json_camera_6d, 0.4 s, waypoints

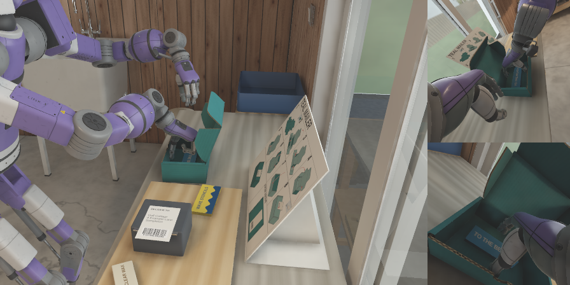R -86 45 1226, 2 88 47, 100 1 -7, 90, tips 16 -7 124, 24 98 125, 6 98 125, -10 40 66. L -99 -151 1331, 0 88 47, -52 -40 75, 29, tips 15 -25 124, 24 -69 125, 6 -69 125, -10 -40 66. Base. Camera 646, 1 -88 -47
{"right": {"position": [-0.086, 0.045, 1.226], "rotation": [0.064, -0.466, 0.882, 0.998, 0.008, -0.068], "gripper": 0.090, "thumb": [0.016, -0.007, 0.124], "index": [0.024, 0.098, 0.125], "middle": [0.006, 0.098, 0.125], "ring": [-0.010, 0.040, 0.066]}, "left": {"position": [-0.099, -0.151, 1.331], "rotation": [-0.852, 0.242, -0.463, -0.523, -0.400, 0.753], "gripper": 0.029, "thumb": [0.015, -0.025, 0.124], "index": [0.024, -0.069, 0.125], "middle": [0.006, -0.069, 0.125], "ring": [-0.010, -0.040, 0.066]}, "base": [0.000, 0.000, 0.000]}

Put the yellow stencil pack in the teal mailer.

{"right": {"position": [-0.091, -0.021, 1.191], "rotation": [0.063, -0.465, 0.883, 0.998, 0.007, -0.068], "gripper": 0.089, "thumb": [0.015, -0.005, 0.124], "index": [0.024, 0.098, 0.125], "middle": [0.006, 0.098, 0.125], "ring": [-0.010, 0.040, 0.066]}, "left": {"position": [-0.099, -0.152, 1.331], "rotation": [-0.852, 0.242, -0.463, -0.523, -0.400, 0.753], "gripper": 0.029, "thumb": [0.015, -0.026, 0.124], "index": [0.024, -0.069, 0.125], "middle": [0.006, -0.070, 0.125], "ring": [-0.010, -0.040, 0.065]}, "base": [0.000, 0.000, 0.000]}
